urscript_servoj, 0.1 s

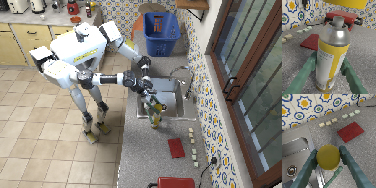R joints 121 -14 -82 35 -57 -13 -78, 812 145 1152, 57 35 -74, 53 -85 0, 52. L joints 71 32 -59 87 -4 -28 -123, 812 143 1002, 87 -38 -31, -40 -92 -1, 53. Torso joints 480. Camera 1340 -581 2269, -47 48 -74, 68 73 4
servoj([2.1081, -0.2366, -1.4350, 0.6191, -0.9943, -0.2353, -1.3630]) # right
rq_move(149) # right
servoj([1.2419, 0.5570, -1.0339, 1.5245, -0.0687, -0.4958, -2.1411]) # left
rq_move(147) # left
set_torso([0.480])

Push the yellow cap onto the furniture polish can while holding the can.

servoj([2.0823, -0.2279, -1.4444, 0.6416, -0.9734, -0.2508, -1.3599]) # right
rq_move(156) # right
servoj([1.2422, 0.5568, -1.0337, 1.5249, -0.0695, -0.4966, -2.1405]) # left
rq_move(157) # left
